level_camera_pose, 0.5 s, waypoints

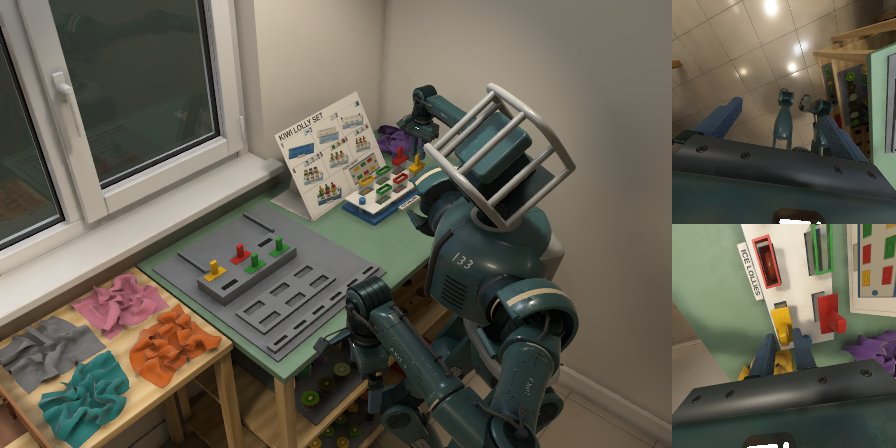R 279 990 1711, -1 100 1, -73 -1 69, 24. L 57 886 700, 0 100 0, -24 0 97, 110. Base. Camera 1136, 0 60 80, 100 0 0
R570748678499600501427499569024 L514722425500600500476500597110 B500500500

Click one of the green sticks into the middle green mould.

R558739667499600500427499568024
